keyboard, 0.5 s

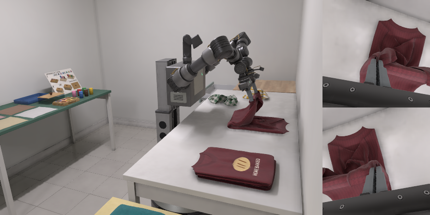R 542 451 1623, 33 93 -15, -47 2 -88, 3. L 640 452 1831, 32 93 -15, -38 -2 -93, 4. Base. Camera 1495, -1 28 96, 100 5 0

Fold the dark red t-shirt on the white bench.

R> d49 f49 s24 i2 q1 j5 x1 L> d49 f48 s24 i3 e1 j5 x2
